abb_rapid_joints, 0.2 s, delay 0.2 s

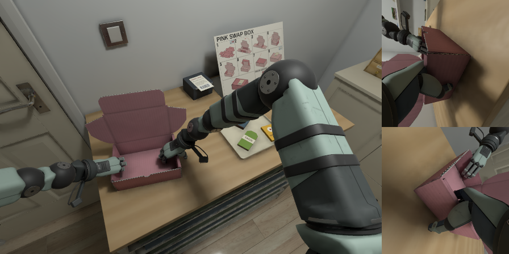R joints 115 9 21 94 -9 -12 -89, 508 -54 18, 17 -9 -98, 6 99 -8, 65, tips 13 0 105, 15 79 105, 3 76 105, -10 71 102. L joints 109 44 32 106 -5 -2 -131, 517 158 24, 50 -2 -87, -4 100 -5, 3, tips 11 -33 102, 18 -48 104, 4 -49 104, -11 -51 101. Torso joints 766. Base. Head -14 49. Camera 125 -18 637, 64 -16 -75, -25 -97 0
T_ROB_R: MoveAbsJ [114.7,8.9,20.9,94.0,-9.4,-11.5,-88.5], vmax, fine, tool0;
T_ROB_R: g_MoveTo 64.8;
T_ROB_R: Set_thumb [12.6,-0.2,104.6];
T_ROB_R: Set_index [14.9,78.6,105.0];
T_ROB_R: Set_middle [3.3,75.9,105.1];
T_ROB_R: Set_ring [-10.3,70.6,101.9];
T_ROB_L: MoveAbsJ [108.6,44.3,31.9,105.5,-4.9,-1.8,-130.7], vmax, fine, tool0;
T_ROB_L: g_MoveTo 3.2;
T_ROB_L: Set_thumb [11.4,-32.7,101.9];
T_ROB_L: Set_index [17.7,-47.6,103.8];
T_ROB_L: Set_middle [4.1,-49.4,103.9];
T_ROB_L: Set_ring [-10.7,-50.6,101.5];
Set_torso [765.9];
Set_base [0.0,0.0,0.0];
Set_head [-14.3,48.7];

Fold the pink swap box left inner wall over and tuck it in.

T_ROB_R: MoveAbsJ [114.9,10.7,20.7,94.8,-11.8,-9.8,-91.0], vmax, fine, tool0;
T_ROB_R: g_MoveTo 47.7;
T_ROB_R: Set_thumb [12.8,10.6,104.8];
T_ROB_R: Set_index [17.3,68.4,105.0];
T_ROB_R: Set_middle [3.3,70.5,105.1];
T_ROB_R: Set_ring [-10.3,67.6,101.9];
T_ROB_L: MoveAbsJ [106.7,43.6,31.9,104.1,-5.8,-2.5,-131.1], vmax, fine, tool0;
T_ROB_L: g_MoveTo 0.2;
T_ROB_L: Set_thumb [14.2,-44.1,98.0];
T_ROB_L: Set_index [17.1,-42.8,101.8];
T_ROB_L: Set_middle [4.0,-47.4,102.8];
T_ROB_L: Set_ring [-10.3,-49.6,101.5];
Set_torso [765.0];
Set_base [0.2,-0.1,0.0];
Set_head [-14.2,48.7];
